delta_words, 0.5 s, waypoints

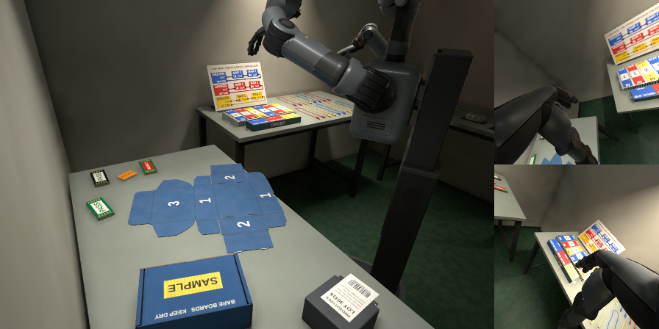R 497 279 1626, 0 100 0, -86 0 51, 96, tips 17 -13 122, 29 106 123, 6 107 125, -18 107 121. L 85 171 1370, 0 100 0, 86 0 -51, 96, tips 17 13 122, 29 -106 123, 6 -107 125, -18 -107 121. Base. Camera 644, 1 46 89, 100 -3 0

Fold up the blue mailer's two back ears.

R right 2 up 2 near 2 tipaway 0 L right 3 up 2 near 4 tipaway 0 B514500515
